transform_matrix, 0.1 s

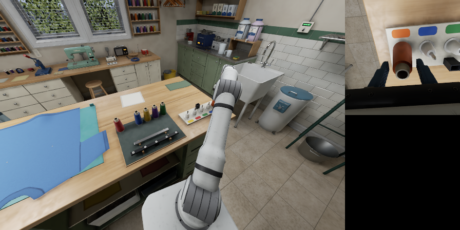R 607 -476 1006, 10 1 -100, -18 98 0, 55. Base. Camera 2 122 1531, 69 -25 -68, -34 -94 0
matrix: -0.978 -0.183 0.098 0.607 -0.182 0.983 0.014 -0.476 -0.099 -0.004 -0.995 1.006; gripper: 0.055
base: 0.000 0.000 0.000

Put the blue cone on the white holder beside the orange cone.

matrix: -0.978 -0.183 0.097 0.606 -0.182 0.983 0.014 -0.476 -0.098 -0.004 -0.995 1.019
